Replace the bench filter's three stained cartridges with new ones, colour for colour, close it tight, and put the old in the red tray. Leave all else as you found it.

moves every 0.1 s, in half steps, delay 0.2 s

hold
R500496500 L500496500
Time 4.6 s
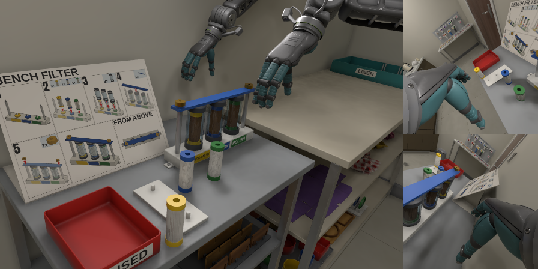C525 R506572523500600500429500430096t515488623i521606624m504606625r487607622e573477598 L546550411501600500571500571096t515512623i521394624m504394625r487393622e652497410

R500488500e500488500 L500488500e500488500
R500482500e500482500 L500482500e500482500
Re499486498 Le500484500
L500498500
hold
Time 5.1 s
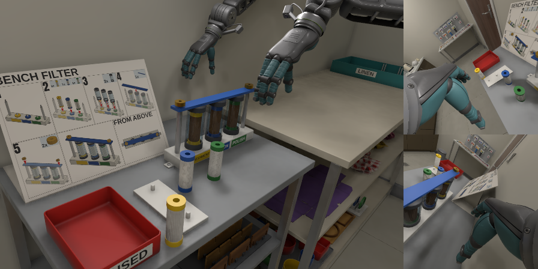C525 R506570523500600500429500430096t515488623i521606624m504606625r487607622e573475598 L546547411500600500571500571096t515512623i521394624m504394625r487393622e652495409

hold
R514494491t500503501i500497501m500496500r500497500 L515500507t500497501i500503501m500504500r500504500
R533488480t500508501i500492501m500499500r500494500 L538504516t500492501i500508501m500501500r500506500
R561480463t500513503i500493502m500496500r500494500 L570510530t500487503i500507502m500504500r500506500
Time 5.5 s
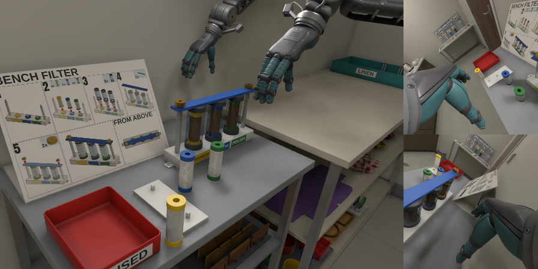C525 R506570523500600500429500430096t515488623i521606624m504606625r487607622e573474598 L546547411500600500571500571096t515512623i521394624m504394625r487393622e652495409

R581474452t500505500i500497500m500495500 L589512541t500496500i500503500m500505500r500504500
R591470444t500503500i500497500r500495500 L602512547t500497500i500503500r500505500
R593470444m500495500r500495500 L602512547t500499499m500505500r500505500e587502501
R593468444i500497500m500495500r500496500 L602514547i500503499m500505500e587496499
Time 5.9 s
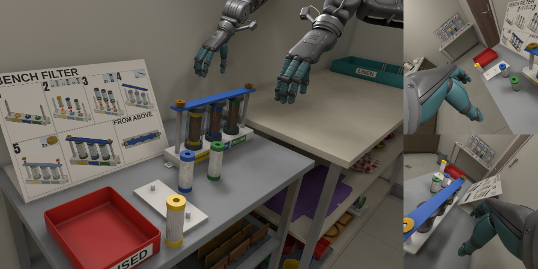C525 R519565515500600500429500430086t515498625i521598626m504600625r488600622e583477596 L560549418500600499571500571086t515502625i521402626m504400625r488401622e663497410

R593468444t500510501i500496501m500497500 L602514547t500487501i500507501m500505500e585492501
R593468444t501529499i500486501m500493500 L604514548t501468499i500517501m500510500e585488506
R587470446t500504500i500498500m500498500e567498474 L602512549t500503500i500499500m500501500e583484507
R569476456t500488499i500505499e536494489 L602512547e579480506
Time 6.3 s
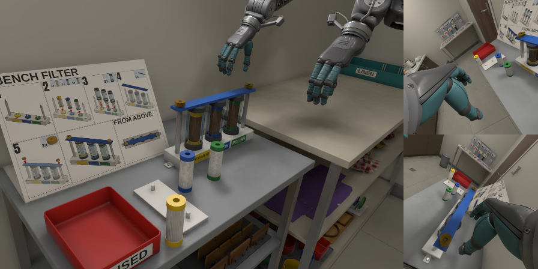C525 R538559503500600500429500430074t515505626i521593626m504595625r488595622e601480591 L581551427500600500571500571070t515493625i521409626m504406625r488405622e681496410

R548484472498498501500m500502500e510494503 L595512547m500496500e574478505
R525492487e499496504 L577510536t500507499e559480505
R509498495e497498503 L554508526e539484503
Re496500501 L526504512500500500500
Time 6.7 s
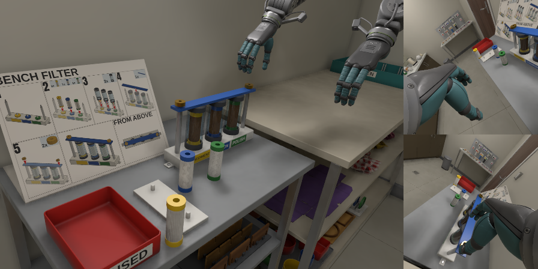C525 R550554496500600500429500429078t515501625i521594626m504594625r488595622e611479587 L601554437500600500571500571078t515500625i521407626m504406625r488405622e697493412

L508502506
hold
hold
B501500498
B502500494
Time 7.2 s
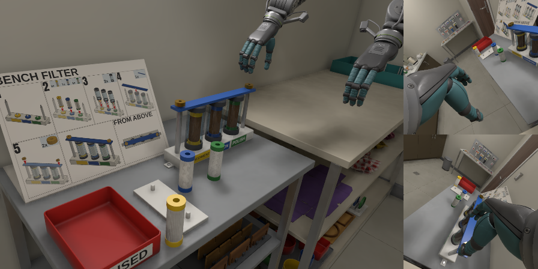C525 R551554495500600500429500429080t515499625i521594626m504594625r488595622e610479588 L606554439500600500571500571079t515501625i521406626m504406625r488405622e702491412

B505500487
B508500480
B511500472
B514500465
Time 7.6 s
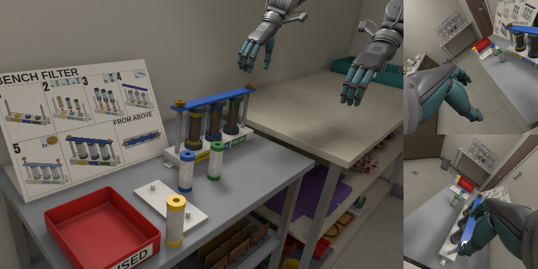C525 R550554496500600500428500431080t515499625i521594626m504594625r488595622e611479588 L604554439500600500572500569079t515501625i521406626m504406625r488405622e700491410

B518501458
B521502452
B524503445
B527504439
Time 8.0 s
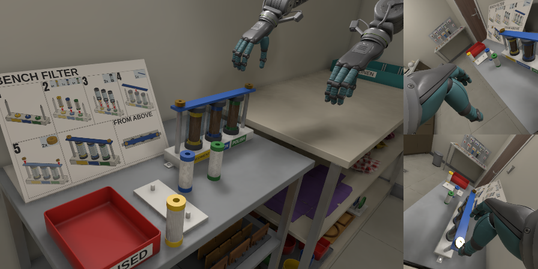C525 R546554501500600500421500439080t515499625i521594626m504594625r488595622e616479585 L594554438500600500579500561079t515501625i521406626m504406625r488405622e688491401

B530506434
B533508430
B535510425
B538512421
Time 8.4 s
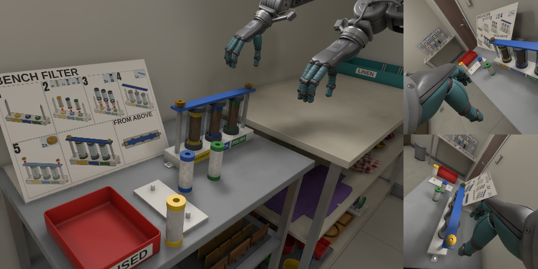C525 R540554506500600499411500453080t515499625i521594626m504594625r488595622e624479579 L577554436500600499588500547079t515501625i521406626m504406625r488405622e664491384

B539516418
B540519415
B541522413
B541525411
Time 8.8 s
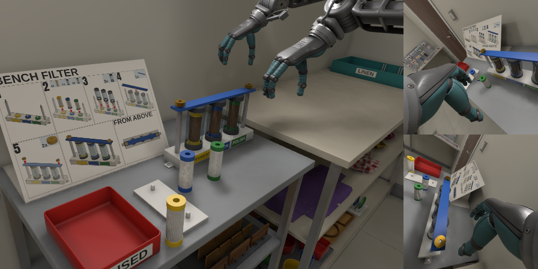C525 R536554512500600499403500474080t515499625i521594626m504594625r488595622e633479565 L555554436500600499597500526079t515501625i521406626m504406625r488405622e630491366

B540529410
B538532409
L500500500502500499500 B536534409
B534535410
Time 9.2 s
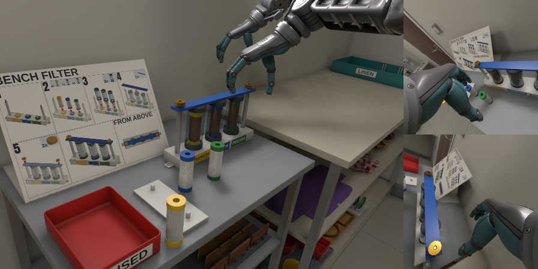C525 R534554515500600499400500499080t515499625i521594626m504594625r488595622e641479542 L534554436500600499600500501079t515501625i521406626m504406625r488405622e589491351

B531537412
B527538414
B523537416
B520536419
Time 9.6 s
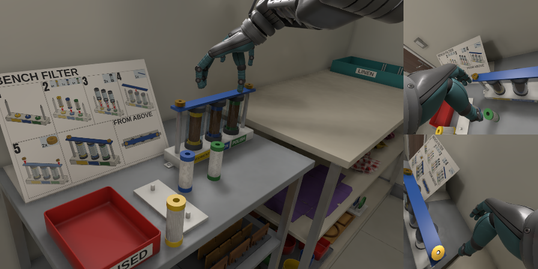C525 R536554514499600500403500525080t515499625i521594626m504594625r488595622e646479514 L516554438500600500597500476079t515501625i521406626m504406625r488405622e547490342

B517535422
B514533427
B511531432
B508528437
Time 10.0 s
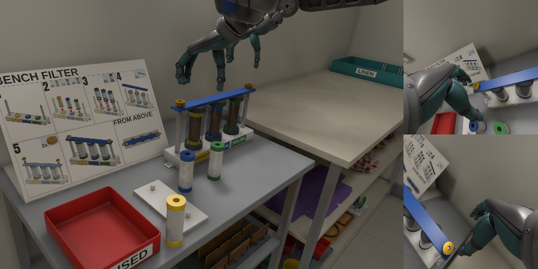C525 R541554511499600500411500546080t515499625i521594626m504594625r488595622e648479486 L504554441500600500589500454079t515501625i521406626m504406625r488405622e512490341

B506525442
B504522448
B503520455
B502517461
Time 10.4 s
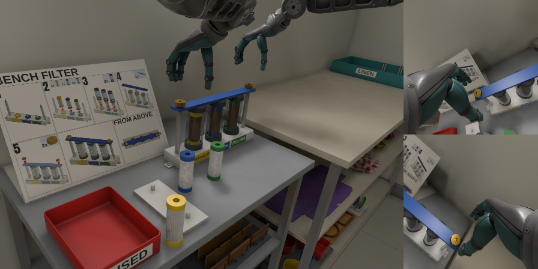C525 R547554506499600500420500561080t515499625i521594626m504594625r488595622e647479462 L499554444500600500580500439079t515501625i521406626m504406625r488405622e487490344

B501513468
B501510475
B500507482
B500504490
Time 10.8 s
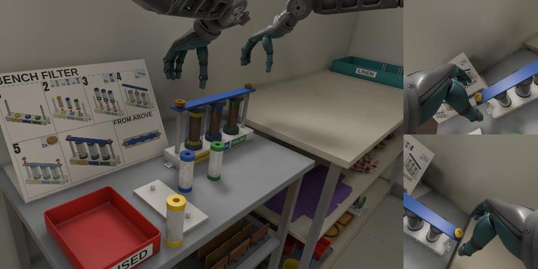C525 R551554502499600500427500569080t515499625i521594626m504594625r488595622e646479447 L496554445500600500573500431079t515501625i521406626m504406625r488405622e473490348

hold
hold
hold
hold
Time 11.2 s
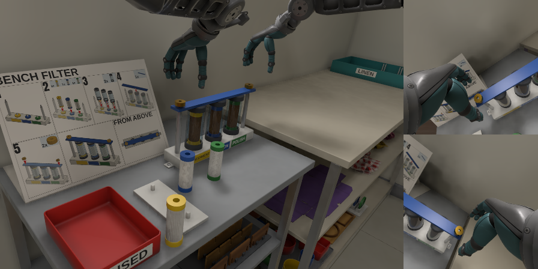C525 R552554502499600500429500571080t515499625i521594626m504594625r488595622e645479442 L496554446500600500571500430079t515501625i521406626m504406625r488405622e469490350

hold
Li500499500
Lt500502500i501497500m500498500r500505500
Lt500506500i501493500m501495501r500524495
Lt500509499i502491499m502491500r501547475
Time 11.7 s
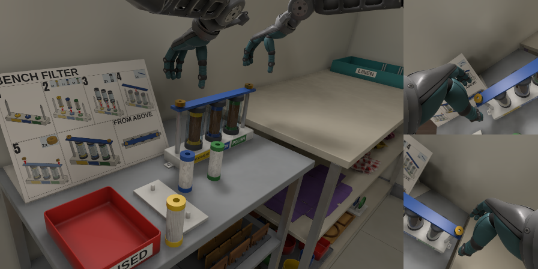C525 R552554502500600500429500570080t515499625i521594626m504594625r488595622e645479442 L496554446500600500571500430079t515501625i521406626m504406625r488405622e469490350

Lt500508498i502492498m502490499r502546452
Lr504526457
Lt500503499r501506473
Lm500499500
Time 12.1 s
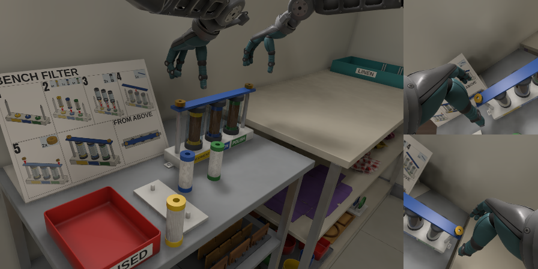C525 R552554502500600500429500570080t515499625i521594626m504594625r488595622e645479442 L496554446500600500571500430096t515510624i523396625m506397625r489454594e469490350

Lr500500496
Lr500500498
hold
hold
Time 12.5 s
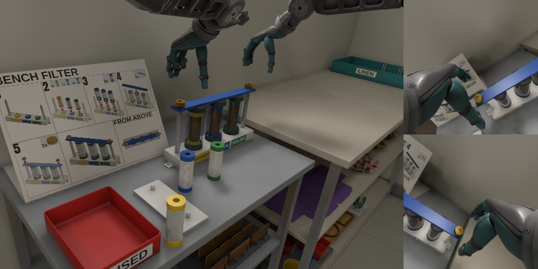C525 R552554502500600500429500570080t515499625i521594626m504594625r488595622e645479442 L496554446500600500571500430096t515513623i524394624m506394625r490460566e469490350

hold
Rt500498500i501503500m500502500r500495500
Rt500494499i502507499m501505500r500476495
Rt500491499i502509499m502509500r501453475
Rt500491499i502508499m502510500r502454452
Rr504474457
Rr501494473
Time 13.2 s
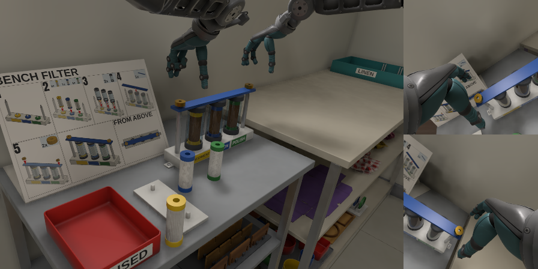C525 R552554502500600500429500570092t515493624i523602625m505599625r486565613e645479442 L496554446500600500571500430096t515513623i524394624m506394625r490460566e469490350

hold
Rr500500495
Rr500500498
hold
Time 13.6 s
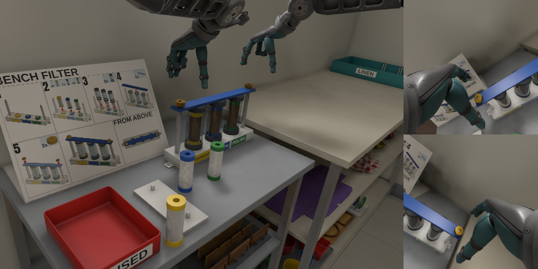C525 R552554502500600500429500570096t515488623i524604625m506606625r490540568e645479442 L496554446500600500571500430096t515513623i524394624m506394625r490460566e469490350

hold
R500502500500510500500t500515502i500491501m500491500e493502492 L498502501500510500500t500485502i500515502m500511501
R498504501500520500500t500517502i500488501m500488500e485506482 L498504501500522500500t500483502i500517502m500513501
R496506499500530500500t500515501m500488500e476508475 L494506500500532500500t500486501i500514501m500512500
R494506500500536500500t500510500i500496498m500488500e471510472 L496508501500538500500t500490500i500510500m500511500
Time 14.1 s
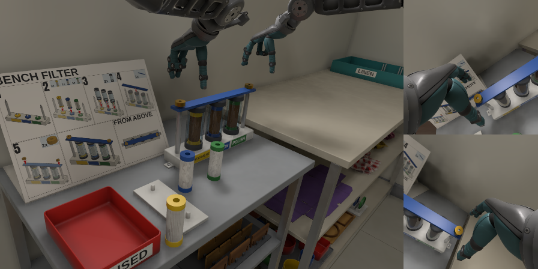C525 R552555502500600500432500573088t515496624i524597627m506601625r490540566e645479442 L496555446500600500568500427087t515504625i524403626m506400626r490460566e469490350

R494506502500540500500t500511500i500494499m500488500e470512475 L494508502500542500500t500489500i500510500m500512500
R495506504500542500500t500506500i500491500m500488500e471514483 L494508502500542500500t500490500i500510500m500512500
R496506501500542500500t500504500i500489500m500495500e473516490 L494508502502542499500t500497500i500504500m500505500
R496506501500540500500t500502500i500491500m500495500e475518496 L496508501502542499500t500498500i500503500m500505500
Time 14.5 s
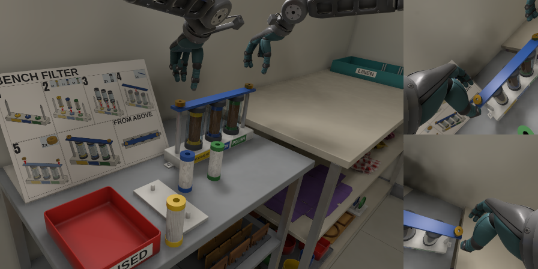C525 R551556502500600500453500588059t515512625i524588626m506585625r490540566e639481437 L495556446500600500546500411056t515489625i524418626m506416626r490460566e462485349

R496506501500540500500t500502500i500496500e478520504 L494508500500542500500t500498500
R494506502500540500500t500503500i500498500m500497500e479522512 L494508502500540500500t500498499i500503499m500502499
R496506501500540500500t500508499i500495499m500496499r500500499e479522518 L494508502500540500500t501487498i499507499m500507498r500500498
R496506501500540500500t500500499i500499500m500499500r500501500e478524523 L494508502500542500500t500499500i500499500m500501500r500500501
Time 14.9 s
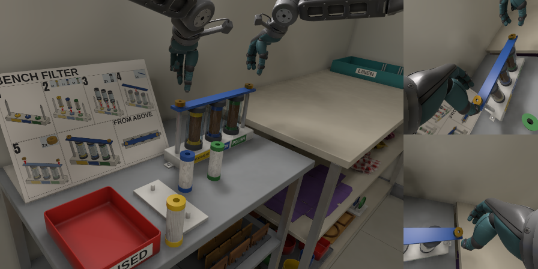C525 R551557502500600500480500598049t515514625i524578626m506578625r490540566e634484436 L494558447500600500518500402047t515485625i524423626m506422626r490460566e454480349

R496506501500540500500t500499500i500501500r500500501e478526527 L494506502500542500500r500500501
R495508504500540500500r500500501e477528530 L492508503500542500500m500497501
R496508501500540500500m500501500e475528532 L494508502499542498500
R496506501500540500500e474526535 L494508502500542500500
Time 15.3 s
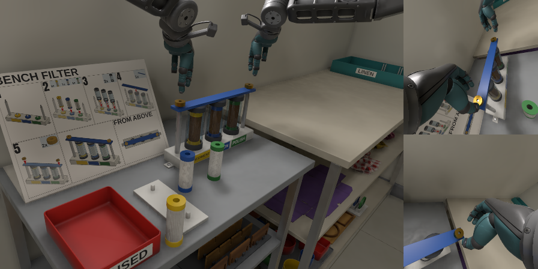C525 R550558502499600500508500600045t515516624i524577626m506577625r490540566e630489440 L493559447499600500489500401043t515482625i523423626m506424625r490460566e448475352

R496506501500542500500e473526537 L494508502500542500500
R496508501500540500500e471526538 L497508503500540500500
R497508503500540500500e471524538 L495506504500534500500
R497508503497540499500e468522537 L496504501500528500500
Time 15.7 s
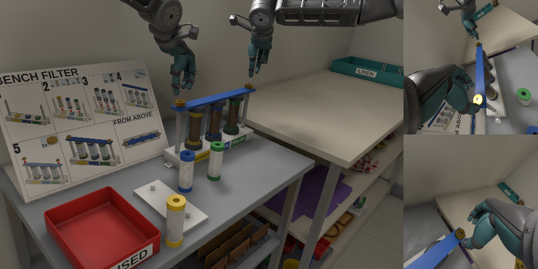C525 R549560502499600501537500593046t515516625i524577626m506577625r490540566e625494447 L492561447500600500460500408045t515483625i524423626m506423625r490460566e440469359

R497506503497540499500e465520527 L498502501499516498500
R494506502500540500500 L498502501
R497506499500534500500
R497504499500526500500
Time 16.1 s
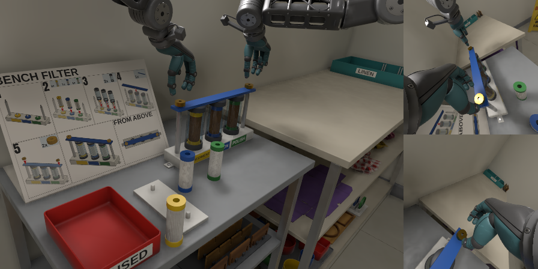C525 R548561503500600500561500579046t515516625i524577626m506577625r490540566e619499454 L491562448500600500446500416045t515483625i524423626m506423625r490460566e435464367

R499502503500516500500
hold
hold
R500520500e501502508 L502518499
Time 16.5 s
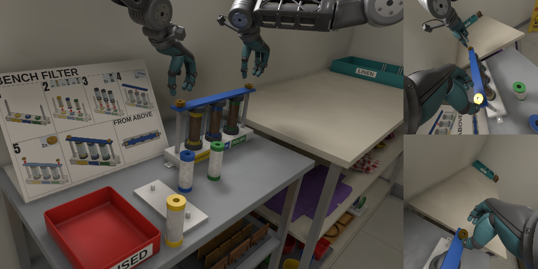C525 R548562503500600500573500568046t515516625i524577626m506577625r490540566e612501451 L491562448500600500446500416045t515483625i524423626m506423625r490460566e435464367

R500538500t500505500i500495500m500495500 L502536499t500494500i500505500m500505500
R500546500 L502546499
R500542500t500505500i500495500m500495500 L501542497i500505500m500505500
R500526500t500506499m500498499r500500499 L499526498t500490498i500505499m500504499r500500499
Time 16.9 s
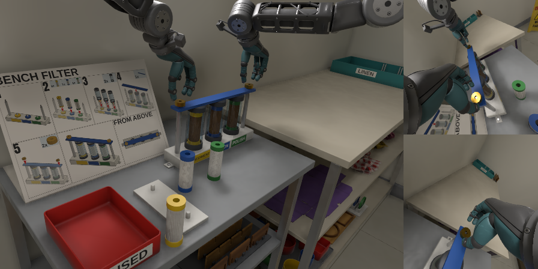C525 R548567503500600500573500568041t515519625i524575626m506575625r490540566e612501452 L492567448500600500446500416039t515480625i524425626m506426625r490460566e435466368

R500510500t501516496i499492498m500493497r500500497 L500510500t500499500i500501500m500501500r500500499
Rt500505499i500496499m500497499r500500499 Lr500499500
Rt501511497i500494498m500494499r500500498 Li500504500m500504500r500500501
Rt502524492i499489497m500489497r500500497 Li500505500m500505500
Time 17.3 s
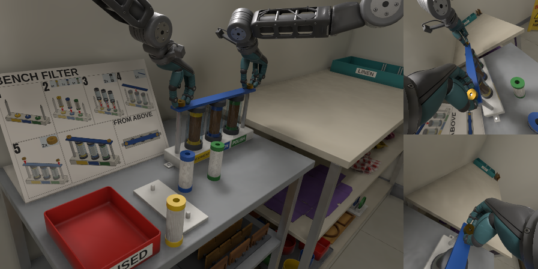C525 R547572503500600500573500568025t516528623i523567624m506568623r490540564e611501452 L491571447500600500446500416030t515475624i524429625m506429625r490460565e437469369

Rt504539482i498481494m499482493 Li500505500m500505500
Rt504539480m499483492r500500497 Lt501487497i500504499m500504498r500500499
Rt505541479i497480493m499480492r500500497 Lt502472491i499511496m500510495r500500497
Rt504539480m500481492 Lt504462484i498517494m499516493
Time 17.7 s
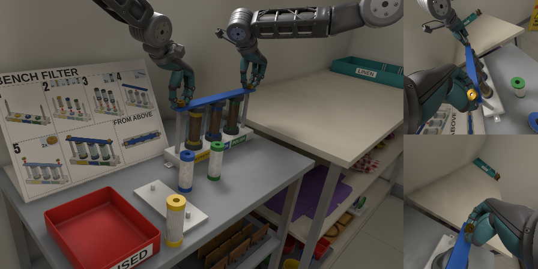C525 R547572503500600500573500568019t516530623i524564624m506565623r490540562e611501452 L491571447500600500446500416027t515476625i524434625m506434625r490460566e437469369

Rt503534485i497483495m500483494r500501497 Lt503471488i498514495m499514494r500500497
Rt502529489i499486496m500487495 Lt503471488i497514495m500515494r500500497
Rt501522492i499490497m500490496r500501498 Lt502474490i497513496m500513495r500500497
Rt500516495i499494498m501494498r500501498 Lt502477492i498511497m500511496r500500497
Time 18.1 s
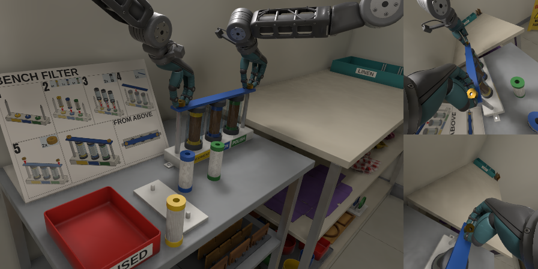C525 R547571503500600500573500568019t516530623i523564625m505565624r490541558e611501452 L491571447500600500446500416020t516470623i524435625m505435624r490460563e437469369

Rt499511497i499496499m501496499r500501499 Lt501481494i499509498m500509497r500499497
Rt499508498i500498499m501497499r500502499 Lt501484495i499507498m500507497r500499497
R503500501500484500500t500516495i499494498m500494497r500501501e523498524 L503500501500486500500t502476491i498512496m499512495e515514478
R503500501500454500500t502527490i498488496m499489495r500500501 L503500501500456500500t502471489i498514495m499514494r500499498e538534446
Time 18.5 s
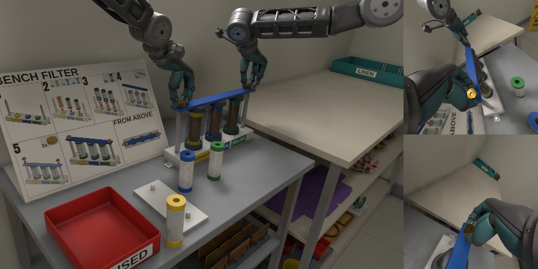C525 R547571503500600500573500568021t516528624i523564625m506565625r490542556e611501452 L491571447500600500446500416021t516471624i524435625m506434625r490459559e437469369

R503500501499430498500t504538482i497482493m499482492 L503500501500430500500t503469488i498515495m500515494e559548428
R502500499499418498500t504542478i498481492m499481491 L503500501500418500500t504467486i498516494m500516493r500499499
R503500501499412498500i498480492r500500499e586468574 L501500502500412500500t504468486i498515495r500499499e584556438
R503500501500402500500t503540480i497481493 L501500502500400500500t504469487i497514495m499515494
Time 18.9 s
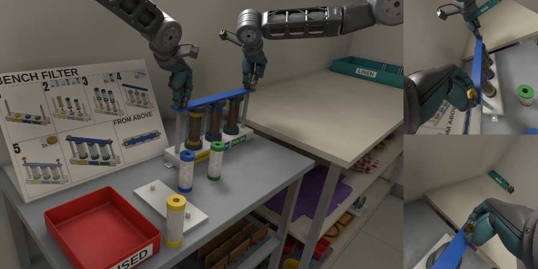C525 R547571503500600500547500588019t517530623i523563624m506564624r490543557e619500459 L491571447500600499476499403020t515471624i524436625m506435624r490458556e443474361

R503500501500390500500t502537482i497483493m501483492e588444615 L501500502500390500500e603564472
R503500501500382500500t502534484i497484494m501485493 L501500502501382502500
R501500504499380498500t501531486i498486495m500486494 L499500503501380502500t504471488i498513495m500514494e615568512
R501500502499380498500t500529488i498487496m499487495 L499500503501380502500t503471489i498513496
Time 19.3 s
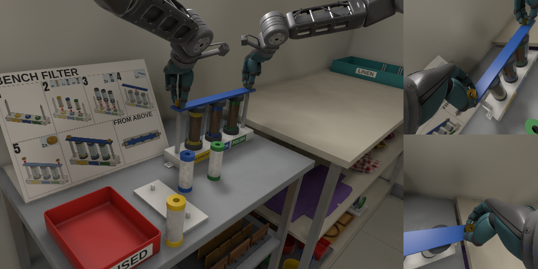C525 R547571503500600500478500598019t517530623i524563624m506565624r490543556e636492476 L492571447501600500545499410020t515471624i523436625m506435624r490457556e461486351

R501500502500382500500t500528489i498488496m500488495 L499500503498382501500t503472489e611556550
R501500502500390500500t500527489 L499500503498390501500i498512496m499513495e598544561
R499500503497400499500t500526490m500488495 L498500501498400501500t503473490
R499500503497408499500i499488496 L498500501498410501500
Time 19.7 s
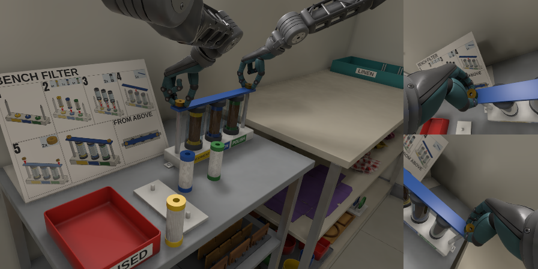C525 R547571502500600501414500551020t516530623i523564625m506565624r490543556e645477502 L492571448501600501596500472020t515471624i523436625m506435624r490457556e485499355

R499500504498422501500t501529489i499487496m500487495 L498500501498422501500t503474490i499511496m500512495e568518554
R499500504500432500500t501526490i499488496m500488495e456462569 L500500500498434501500t503476492i499510497m500511496
R499500504500454500500t500512496i499495498m500494498 L499500498498454501500t501489497i499504499m500505498
R499500503500476500500t500499500i499501500m499500500 L500500500500478500500t500501500i499499500m500499500
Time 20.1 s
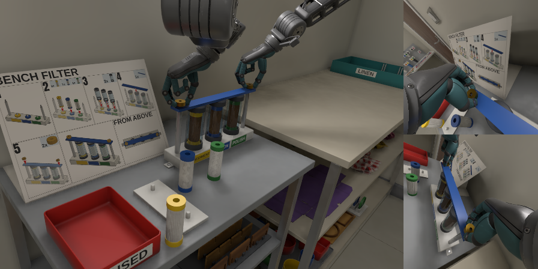C525 R547571502500600500400500493020t516530624i524564624m506565624r490543556e639465522 L491571448500600501595500531020t515471624i524436625m505435624r490457556e501504366

Rt499497500i499502500m500502500 L499500498500494500500t500502500i499497500m500498500
Rt499496500i499504500m500504500 Lt500504500i500496500m500496500
Rt499492500i500508500m500508500r500499503 L500500500t500508500i500492500m500492500r500501503
R498500501i500509501m500507501r500499505 Lm501495501r500502506
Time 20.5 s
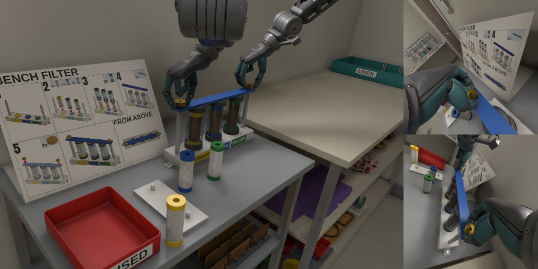C525 R547571502500600500403500477025t516527624i523566625m506567624r490543556e634462529 L491571448500600500589500546026t515474624i523433625m505433625r490457556e506505371

Rt499496501i500504501m500503501r500499505 Lt500504500i500497500r500503507
Rr500499506 Lt501500500r500501506
Rm501499500r500499505 Lr500500504
Rr500499504 Lt500499500
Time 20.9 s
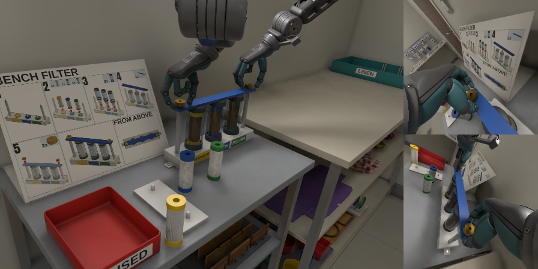C525 R547571503500600500403500477039t515520624i523574626m506574625r490541561e634462529 L491571448500600500589500546038t515481624i523427625m506427626r490460562e506505371

Lr500500502
R499500498500516500500 L500500500500516500500r500500501
R499500498500538500500e530522460 L500500500500538500500
R501502496498554501500 L499500498500556500500
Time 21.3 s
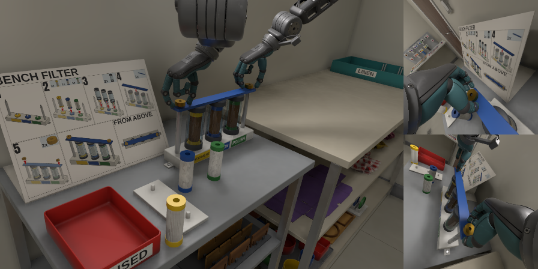C525 R547571503500600500402500478038t515520625i523574626m507573625r490540566e634462529 L491571448500600500589500545037t515480624i523427625m506427626r490460566e506505371

R496500499501568502500 L500500500500568500500
R498500501501578502500e542550409 L500500500500578500500e425482450
R499500498501588502500 L501500497500586500500
R499498503503600501500 L498500501502600499500
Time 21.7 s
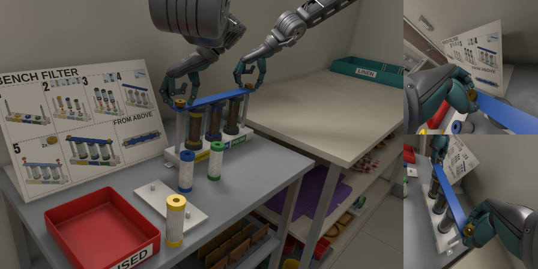C525 R546571503500600500402500518038t515520625i523574626m507573625r490540566e641468518 L491571448500600500600500506037t515480624i523427625m506427626r490460566e498503364

R498500501503612501500e501576360 L498500501502610499500e387450451
R499500498501618502500 L499500496502616499500
R496500501501618502500 L500498500502618499500
R499500498500618500500e428570358 L500498500502618499500e387430493
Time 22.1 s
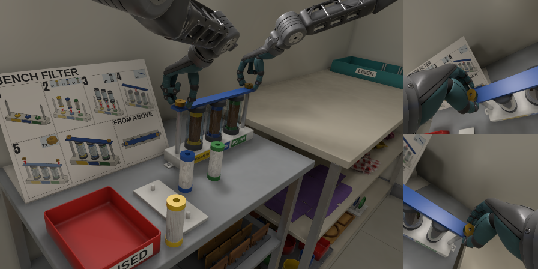C525 R547571503500600500438500578038t515520625i523574626m507573625r490540566e645480494 L491571448500600500579500439037t515480624i523427625m506427626r490460566e479496354

R497500497500616500500 L498500501502616499500
R495500498500606500500e403550401 L496500501500606500500
R497500497500596500500t500502500i501498500m500499500e409540454 L501500502499596498500t500499500m500502499
R496500499500588500500t500506500i501495500m500495500e422534502 L501498502501588497500t500495500i500503500m500506499
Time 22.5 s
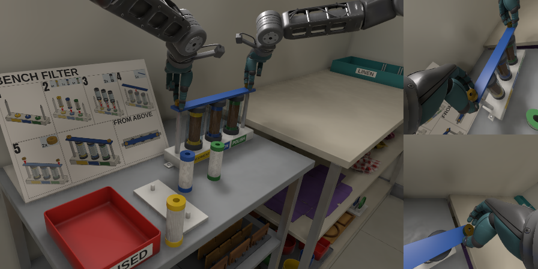C525 R548571503499600500515500599038t515520625i523574626m507573625r490540566e633494466 L491571447499600500510500400037t515480624i523427625m506427626r490460566e456483352

R494500502500582500500i500495500e426528507 L498498505501582497500m500505500e427442581
R496500499499560498500t500505500i500494500m500495500 L496500501500560500500t500496500i500503500m500504500
Rt500501500i500499500m499500500 L499500503500530500500t500496500i500503500m500503500
R499500498500506500500t501513496i499493498m499494498r500500499 Li500503500e492494513
